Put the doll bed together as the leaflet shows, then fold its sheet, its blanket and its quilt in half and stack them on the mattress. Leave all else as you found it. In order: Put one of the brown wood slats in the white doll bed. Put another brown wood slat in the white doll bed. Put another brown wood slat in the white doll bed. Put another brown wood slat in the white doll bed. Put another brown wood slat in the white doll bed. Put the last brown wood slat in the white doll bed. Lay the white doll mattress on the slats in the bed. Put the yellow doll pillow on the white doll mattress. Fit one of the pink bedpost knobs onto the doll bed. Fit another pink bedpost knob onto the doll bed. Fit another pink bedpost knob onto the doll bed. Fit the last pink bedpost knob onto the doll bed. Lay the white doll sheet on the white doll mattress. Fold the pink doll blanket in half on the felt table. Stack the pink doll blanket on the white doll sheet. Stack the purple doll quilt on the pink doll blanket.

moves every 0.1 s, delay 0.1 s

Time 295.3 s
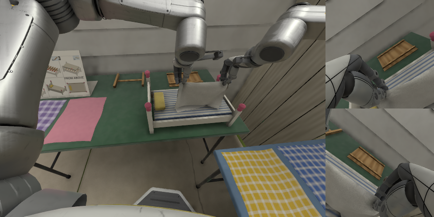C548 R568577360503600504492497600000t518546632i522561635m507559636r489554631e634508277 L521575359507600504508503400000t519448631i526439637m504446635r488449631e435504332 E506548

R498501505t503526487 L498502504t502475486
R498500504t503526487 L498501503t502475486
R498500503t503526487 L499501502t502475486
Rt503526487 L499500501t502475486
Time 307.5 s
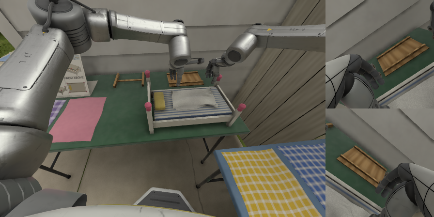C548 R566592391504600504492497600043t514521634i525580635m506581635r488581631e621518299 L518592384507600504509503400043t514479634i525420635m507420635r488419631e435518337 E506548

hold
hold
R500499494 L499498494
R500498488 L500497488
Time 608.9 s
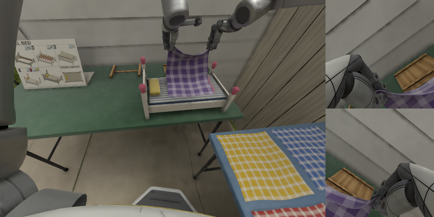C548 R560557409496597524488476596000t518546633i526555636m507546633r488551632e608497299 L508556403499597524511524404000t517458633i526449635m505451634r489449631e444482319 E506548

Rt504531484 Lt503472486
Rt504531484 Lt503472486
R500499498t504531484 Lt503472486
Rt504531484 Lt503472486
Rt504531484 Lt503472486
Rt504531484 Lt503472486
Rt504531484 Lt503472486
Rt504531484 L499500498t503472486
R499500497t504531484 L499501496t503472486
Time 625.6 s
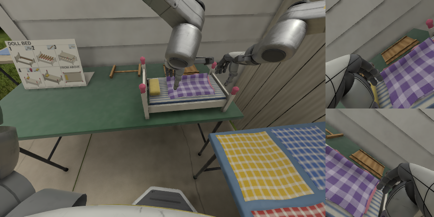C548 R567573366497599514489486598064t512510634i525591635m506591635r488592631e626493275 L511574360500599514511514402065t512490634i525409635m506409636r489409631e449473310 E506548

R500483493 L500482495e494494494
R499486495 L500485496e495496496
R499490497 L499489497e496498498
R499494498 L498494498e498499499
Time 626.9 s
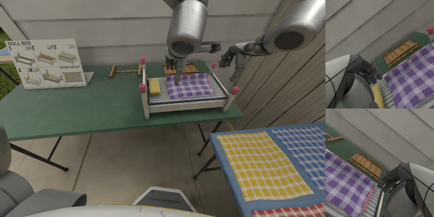C548 R567564362497599514489486598076t511505634i525597635m506597635r488598631e628491269 L512564357500599514511514402077t511495634i525402635m506402635r489402631e445468306 E506548

R500493489t498489500i499508501m500510500r500510500 L500492489t498511500i500492500m500489500r500491500
R500492488t499490499i500509500m500510500r500510500 L500492488t499509499i500491499m500490500r500490500
R500491488i500506499m500507500 L500491488
R500490488 L500491488
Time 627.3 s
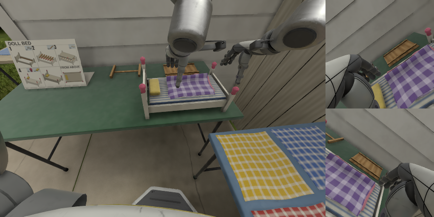C548 R568561358497599514489486598100t509492634i525609636m507609635r488610631e630491265 L512561353500599514511514402101t509508634i525391635m506390635r489390631e445466303 E506548

R500491487 L500491487
R500491488i500501500 L500491487i500499500
R500491488 L500491488
R500491487 L500491488
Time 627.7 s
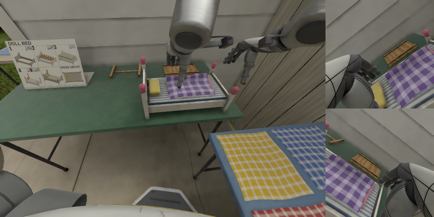C548 R568557353497599514489485598103t509490633i525613635m507612635r488613631e632491261 L513557347500599515511515402104t509510633i525387635m506388635r489387631e444464300 E506548

R500491488 L500491488
R500491489 L500492488
R500492490 L500493490e501496494
R499494491 L500494492e501496495
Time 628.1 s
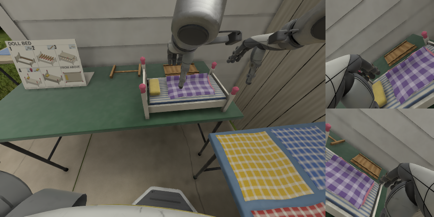C548 R569554348497599514489485598103t509490633i525612635m507612635r488613631e634492256 L513554343500599515511514402104t509510633i525387635m506388635r489387631e443462297 E506548

R499495494 L500495494e501498498
R499496496 L499497496e500500499
Le500501500
hold
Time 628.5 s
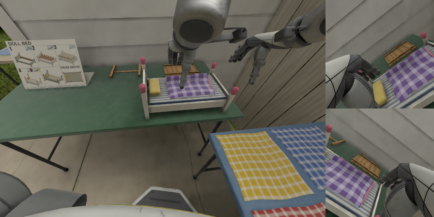C548 R569552346497599514489486598103t509490633i525612635m507612635r488613631e635492254 L514552341500599514511514402104t509510633i525387635m506388635r489387631e443460295 E506548

hold
L499499499
hold
hold
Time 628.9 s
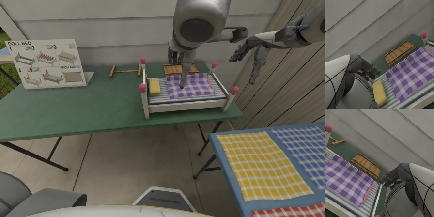C548 R569552346497599514489486598103t509490633i525612635m507612635r488613631e635492254 L514552341500599514511514402104t509510633i525387635m506388635r489387631e443460295 E506548

hold
hold
hold
hold
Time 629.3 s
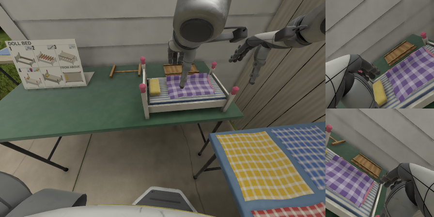C548 R569552346497599514489486598103t509490633i525612635m507612635r488613631e635492254 L514552341500599514511514402104t509510633i525387635m506388635r489387631e443460295 E506548

done
